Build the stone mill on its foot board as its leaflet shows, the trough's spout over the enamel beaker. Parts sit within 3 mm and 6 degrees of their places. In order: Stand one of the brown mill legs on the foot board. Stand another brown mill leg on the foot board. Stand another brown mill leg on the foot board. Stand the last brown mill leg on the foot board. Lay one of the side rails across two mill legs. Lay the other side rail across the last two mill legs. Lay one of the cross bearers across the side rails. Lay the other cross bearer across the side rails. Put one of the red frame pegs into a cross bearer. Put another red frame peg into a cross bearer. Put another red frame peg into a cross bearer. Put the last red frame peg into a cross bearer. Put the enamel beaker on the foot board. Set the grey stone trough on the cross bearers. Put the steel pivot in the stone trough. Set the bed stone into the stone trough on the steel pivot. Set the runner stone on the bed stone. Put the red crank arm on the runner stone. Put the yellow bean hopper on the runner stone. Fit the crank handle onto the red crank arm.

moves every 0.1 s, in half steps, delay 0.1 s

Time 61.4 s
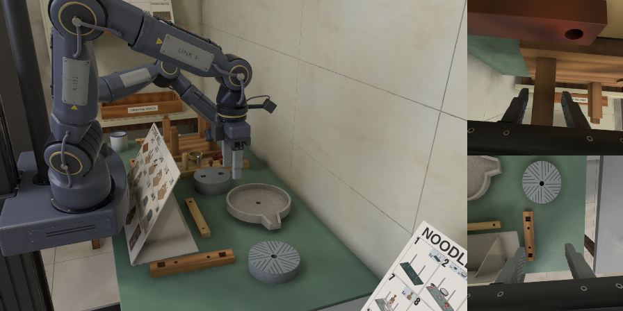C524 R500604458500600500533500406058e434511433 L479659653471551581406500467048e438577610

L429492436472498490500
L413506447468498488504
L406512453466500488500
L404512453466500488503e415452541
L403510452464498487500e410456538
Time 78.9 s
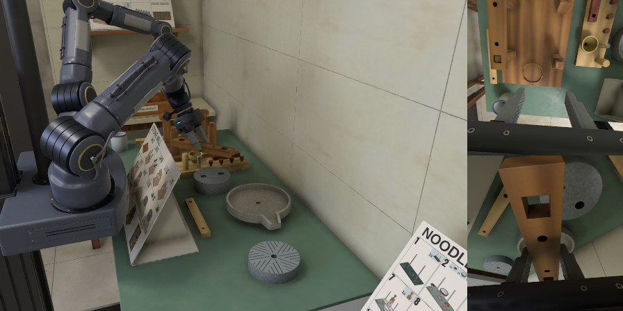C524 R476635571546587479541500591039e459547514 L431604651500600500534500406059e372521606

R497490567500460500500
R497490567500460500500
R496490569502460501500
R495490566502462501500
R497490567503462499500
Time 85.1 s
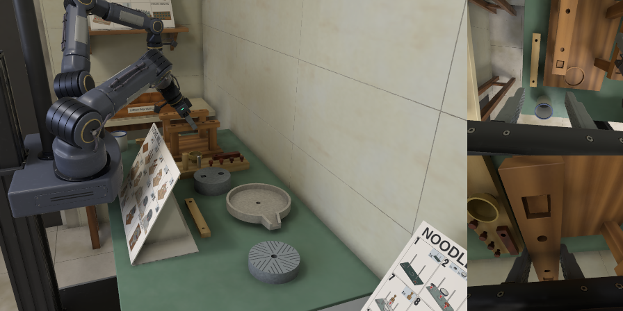C524 R460645652548586517466500594039e438565569 L416604692500600500534500406059e357521646

hold
hold
hold
R499498497500500500517
hold
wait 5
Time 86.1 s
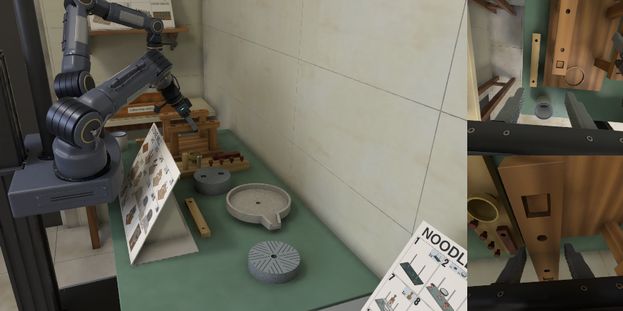C524 R460645652548586517466500594056e437565569 L416604692500600500534500406059e357521646

hold
R484470492 L491528501501500496500
R470444483502502501500 L483560505503500492497
R473436464504514501500 L475582504503500491500
R488450446506526502500 L475590506504500489500
R502466437508534503500 L476594508504500489500
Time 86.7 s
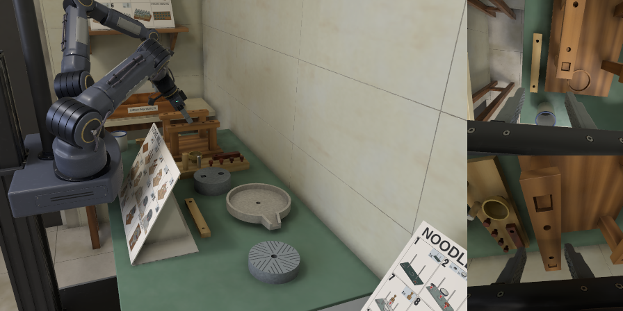C524 R455635647548586515472498596056e437556566 L413618693505600502534500406059e356522648

R510476431509536503500 L474596507504502489500
R514484433509536503500 L474594507504500489500e484536537
R514484433509538503500e519472466 L474594507506500489500e483544541
R515486431509538503500 L474596507507500488500e485548541
R515486431509538503500 L476596506505500487500
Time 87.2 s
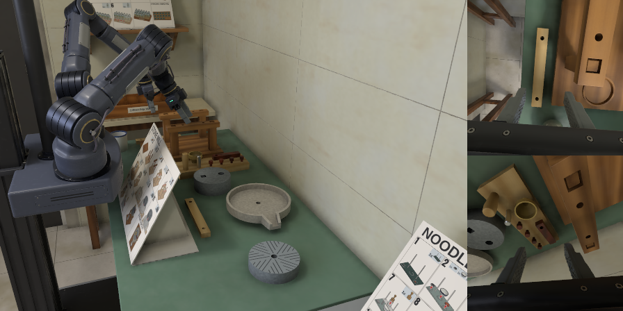C524 R458630630549587507506489599056e441545557 L406645696516599506534500406056e352531657

R515486431507538505500 L478588507504500489497
R514486433507538505500 L481582506503500491500
R514486433509536503500 L492570505
R512486432509536503500 L503556503503500497500
R515484431509536503500 L506532502
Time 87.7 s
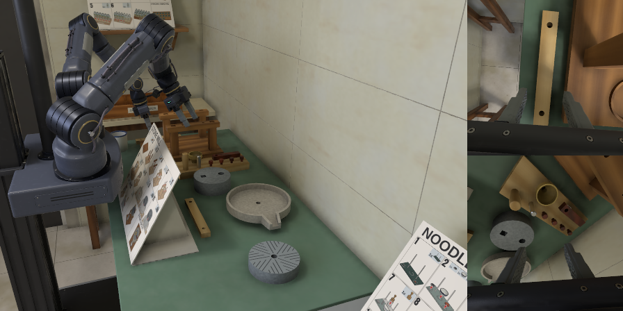C524 R462627612547588498539481590056e444537546 L402667698524597508534499406053e350545667

R515484431509538503503
R515486431509538503500e512480455
R511486434508538503500e512482455
R512486432509538503500
R512486432509536505500
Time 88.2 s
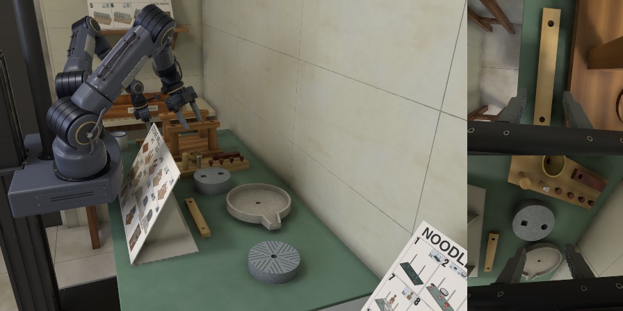C524 R466623594542590490568476569059e446530534 L403670699524597509534500406053e352548669

R514486433509536505500
R514486433509538503500
R511486434508538503500
R511486434508536503500
R514486433509536503500 L499498497
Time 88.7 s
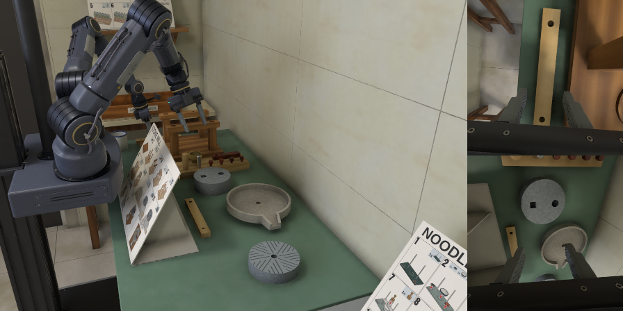C524 R470620577534593485588474539059e446524521 L403670699524597509534500406053e352548669

R512486432509538503500
R512486432509538503500
R511486436509536503500
R511486434509538503500
R511486434509538503500
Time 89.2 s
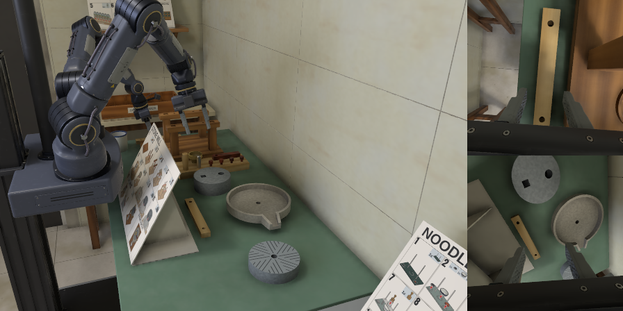C524 R473616559526595483597475505059e443519506 L403670699524597509534500406053e352548669

R513486435509536503500
R514486433509536503500
R513488436509536503500
R513486436509538503500
R511486434509536503500
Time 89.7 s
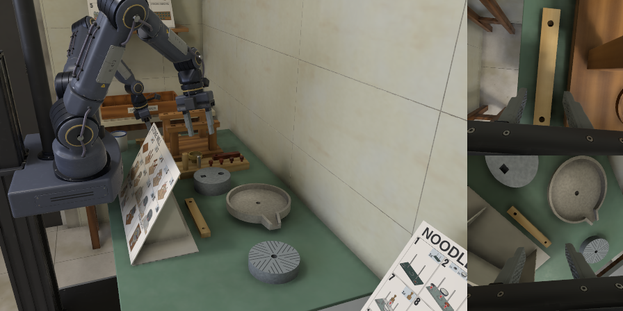C524 R477613542517597484593479469059e437515493 L403670699524597509534500406053e352548669

R511486434509536503500
R513486435509538503500
R513486436509538503500
R513486436509536503500
R513486436509536503500
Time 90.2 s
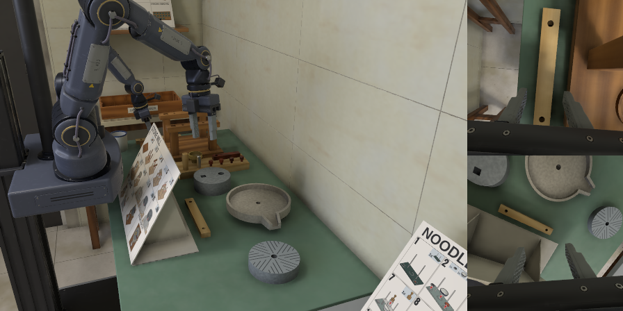C524 R480609525509599489577486438059e429512483 L403670699524597509534500406053e352548669

R513488436509538503500
R513488436509536503500
R514486437509536503500
R514486437509538503500
R513486436509536505500
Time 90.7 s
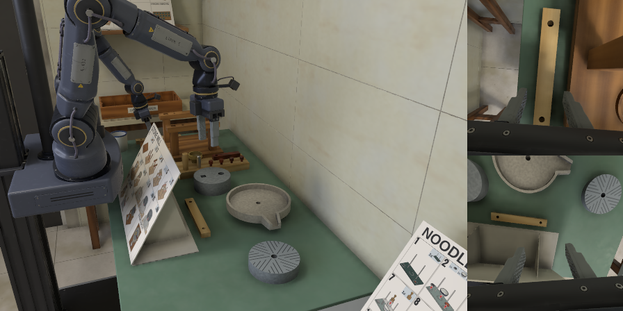C524 R484606509503600496551495414059e422511477 L403670699524597509534500406053e352548669

R511488442507532505500
R507492464504520501500
hold
R499498497
R499498497500500500500
L501502498
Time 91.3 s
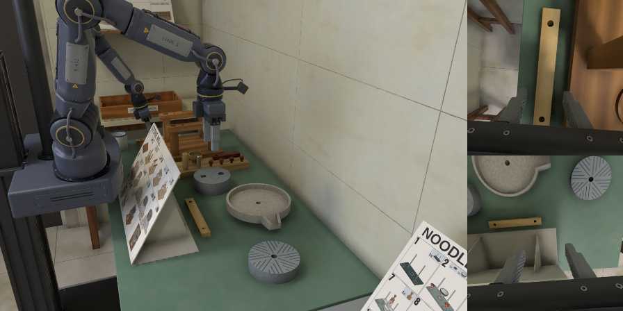C524 R486604500500600500534500406059e420511475 L403670699524597509534500406053e352548669

L502518501
R498500499 L506536502
L509546503
L509544503501502498460
L506528502500502500460
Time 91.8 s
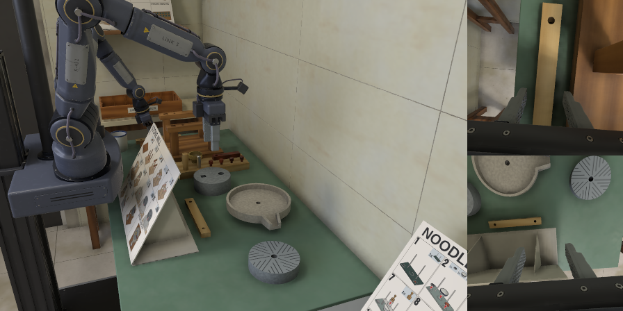C524 R486604499500600500534500406059e420511475 L405677699524597509534500406053e355554672

L502512501500500500460
hold
L498498499500500500460
L498498499500500500469
hold
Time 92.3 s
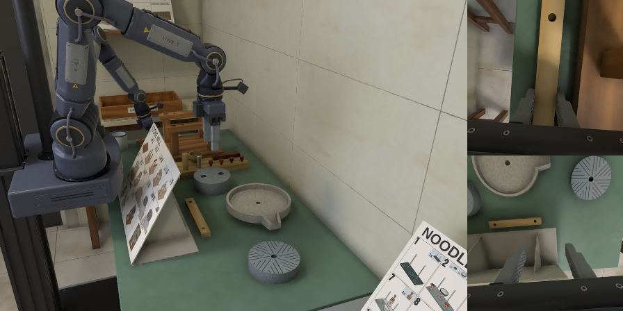C524 R486604500500600500534500406059e420511475 L406681700524597508533500406029e356557673

L499498497
hold
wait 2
L499464497
L501430496500496500500
L505410493500484500500
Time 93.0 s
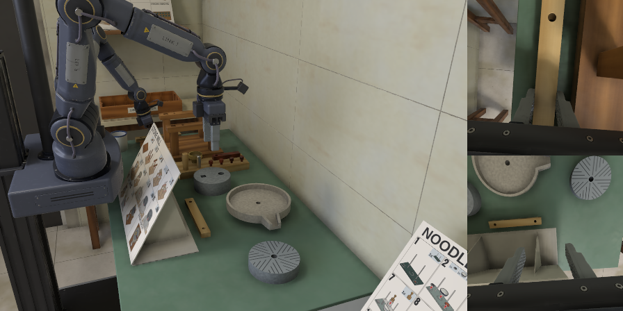C524 R486604500500600500534500406059e420511475 L406676700524597509534500406029e356555673

L510406489500470500500
L514404486500464500500
L514404484500464500500e512424445
L514402484500462500500
L514402484500462500500
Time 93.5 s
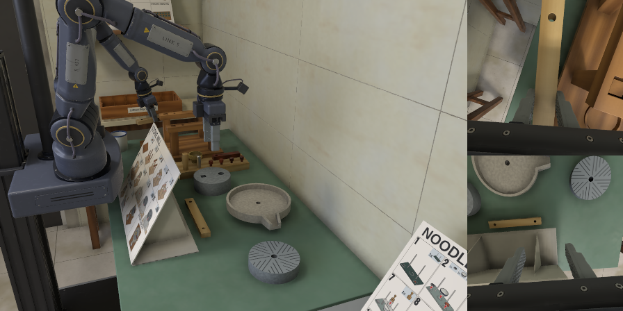C524 R486604500500600500534500406059e420511475 L409651697521597515559500419029e358534660

L515404482498464499500
L514404484499464497500
L514406484501464498500
L515406482500464500500
L522406476500462500500
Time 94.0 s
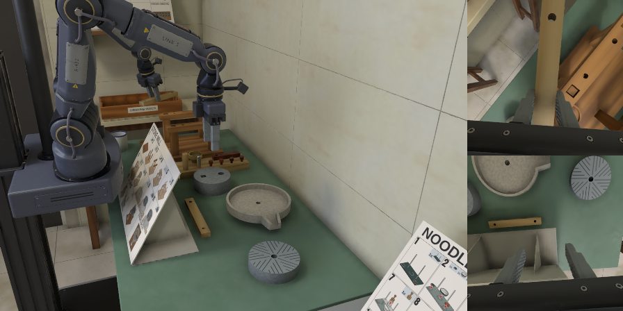C524 R486604499500600500534500406059e420511475 L413626692515597521583500444029e359519643

L531414469500462500500
L541432458500464500500
L551448448500464500500
L561470439500462500500
L566492435500462500500
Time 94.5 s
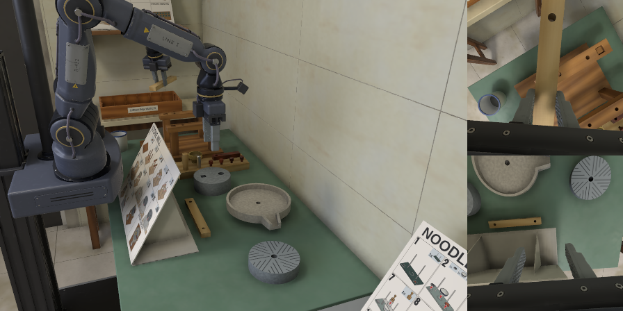C524 R486604499500600500534500406059e420511475 L424607682506597525597500476029e359513633

L561520437500462500500
L556540440499462497500
L546560451499462497500e564530534
L533576463500464500500
L525586473500464500500
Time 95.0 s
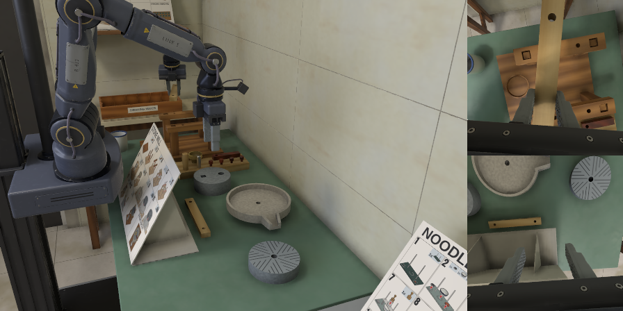C524 R486604499500600500534500406059e420511475 L439617667497597526599500510029e373517639

L520584475501466498500
L510574484501474498500
L503562491501484498500
L501536498500492500500
L498512499
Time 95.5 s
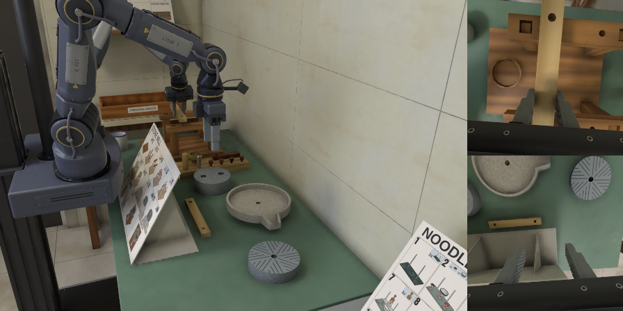C524 R486604499500600500534500406059e420511475 L443637662492597525594500533029e389526645

hold
hold
hold
hold
L498506499
L500514500498500499500
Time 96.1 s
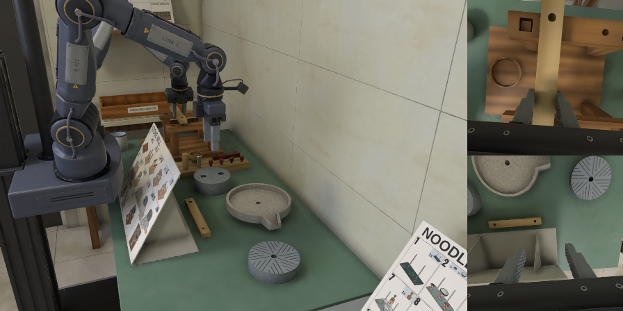C524 R486604499500600500534500406059e420511475 L443637662491597524594500533029e390527645

L500514500
L498510499
L498508499
L498504499
L499502497
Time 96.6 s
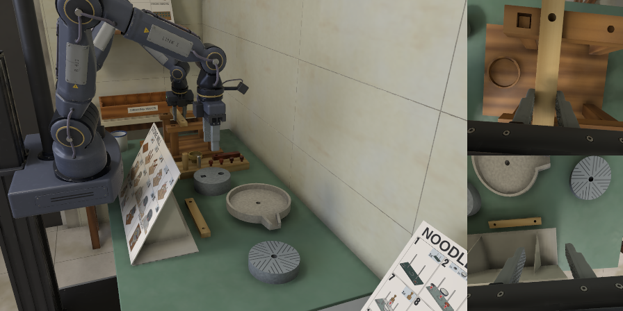C524 R486604499500600500534500406059e420511475 L443641663491597524594500533029e392529646

hold
hold
L498502499500500500517
hold
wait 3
L498498499
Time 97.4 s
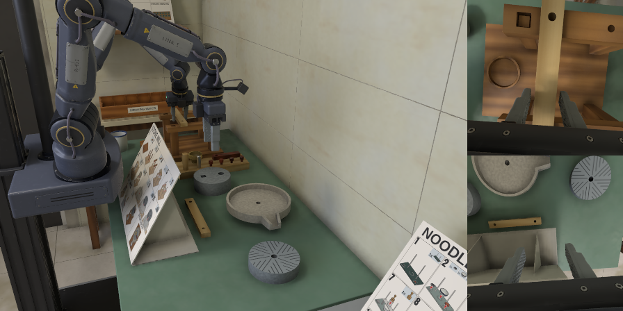C524 R486604499500600500534500406059e420511475 L443641662491597524594500533046e393529646

hold
hold
hold
R521500508 L501466492
R544500514 L506438479499500497500e473476488
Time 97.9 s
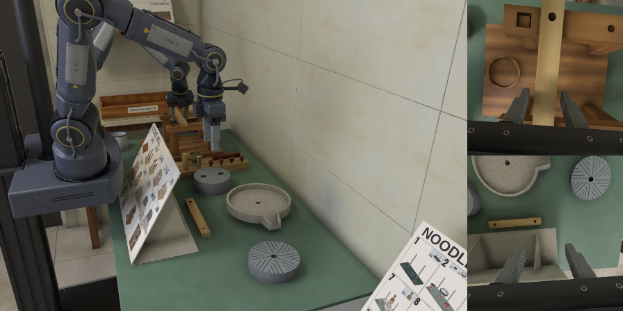C524 R487604499500600500534500406059e420511475 L443641662491597524594501533046e393529646

R555500518 L513442447497500497500
R553500517 L517470419492500497503
R550500516 L521496401490500498500
R540500513 L520518399490500498500
R524498509 L520528394489500496500
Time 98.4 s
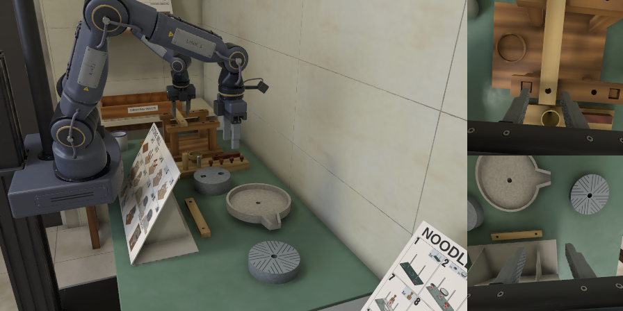C524 R501604504500600500534500406059e432515478 L447632644493598519594500533046e390524641

L521528397489500496500e539516491
L520528392487500495500e546520489
L521528395489500496500e549520484
L523526398489500496500e551518478
R498500499 L522528393489500496503e554522475
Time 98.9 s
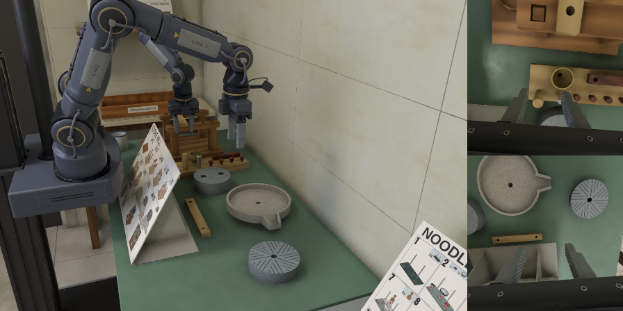C524 R503604505500600500534500406059e435516479 L453640616497600509594500533049e402528637

L521526395489500494500
L521528397487500495504
L521526397487500495500
L520526399489500496504
L520526399489500496500e549530458
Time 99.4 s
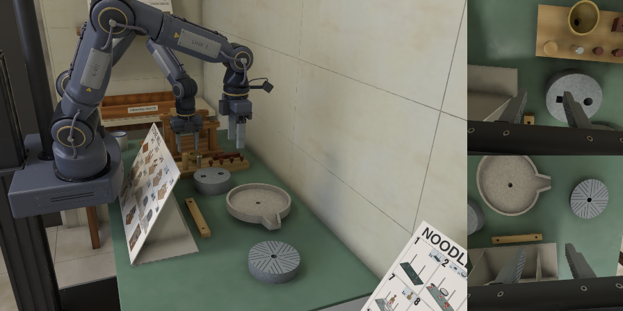C524 R503604505500600500534500406059e435516479 L459647588500600498594500534054e416533628

L521528395489500496500e548534456
L521526397489500494500
L521526397489500494500e539520429
L521526397487500495500e532512412
L521526397487500495500e525512403
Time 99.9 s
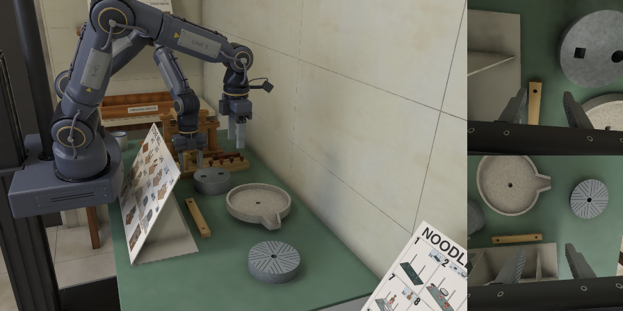C524 R503604505500600500534500406059e435516479 L465655560504599489594500534054e428541613

L521524397489500496500e519516402
L521524397489500496500e515522406
L521526401489500494500
L519528413489500494500
L513538435491500497500
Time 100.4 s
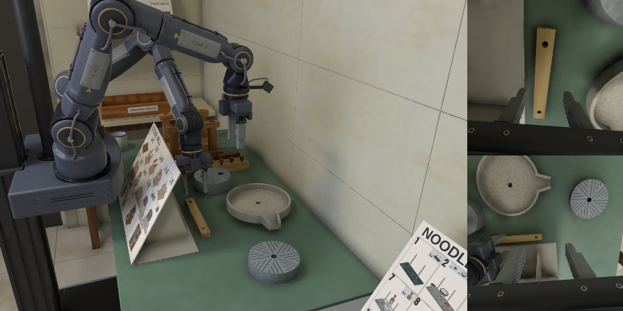C524 R503604504500600500534500406059e435516479 L471663533508597479594500534054e434546588

L508544460
L502530484
hold
hold
hold
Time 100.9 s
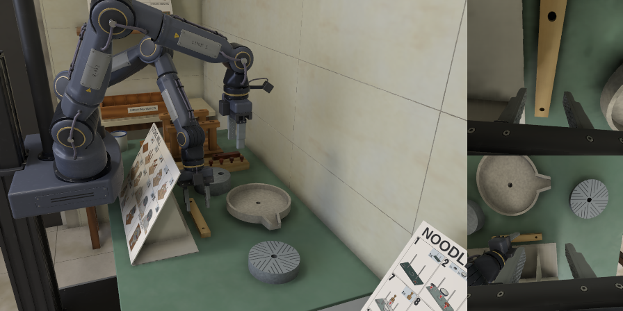C524 R503604505500600500534500406059e435516479 L473670525508597476594500534054e437554580

hold
hold
R497498503 L499498504
R496498505
hold
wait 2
